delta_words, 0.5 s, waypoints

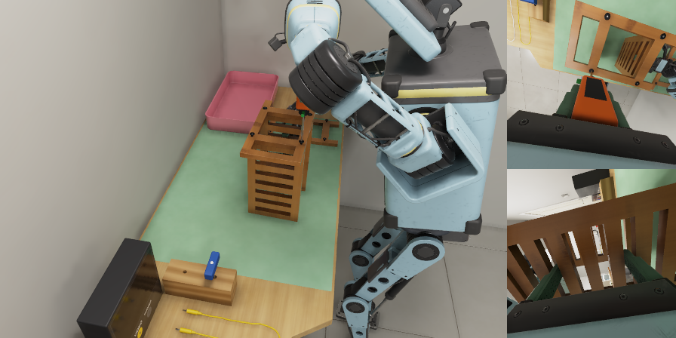R 108 822 1109, -26 1 -96, 0 100 1, 102. L 136 517 934, 1 100 -3, 21 3 98, 42. Base. Camera 992, 0 64 77, 100 0 0

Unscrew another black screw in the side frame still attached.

R up 1 tipaway 0 close 36 L left 4 up 5 tipaway 1 close 9 B500500500
